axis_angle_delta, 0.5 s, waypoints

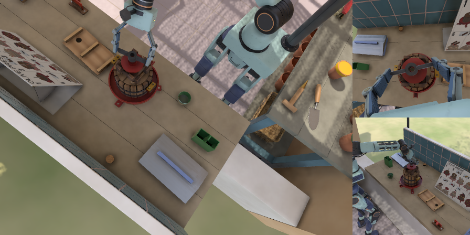R 512 -283 294, 48 19 -86, 37 -93 0, 115. Base. Camera 793 37 1019, -29 -6 -96, -66 73 16

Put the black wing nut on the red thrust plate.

position: 0.1 -0.2 0.1; rotation: 0.00 -0.02 -1.00 27.7; gripper: 10.2
base: 0.0 0.0 0.0
